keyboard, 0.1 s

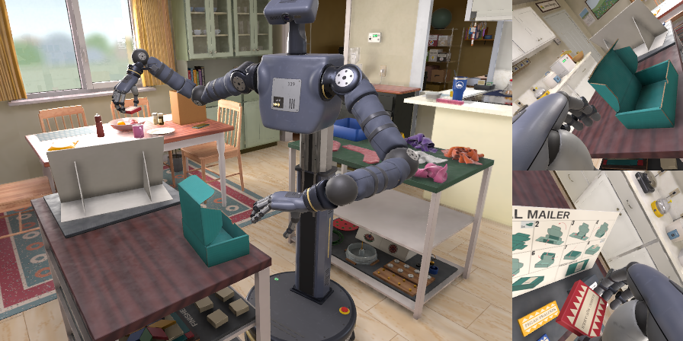R -557 280 1596, -8 98 18, -51 11 -85, 55, tips 15 12 124, 21 82 126, 4 82 125, -13 76 122, -27 78 109. L 32 469 865, -39 91 18, 83 42 -37, 71, tips 15 -4 125, 21 -90 126, 4 -90 125, -12 -91 121, -27 -91 108. Base. Camera 1468, -1 34 94, 100 2 0

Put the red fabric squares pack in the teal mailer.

R> d15 f2 s16 k3 q1 l2 x14
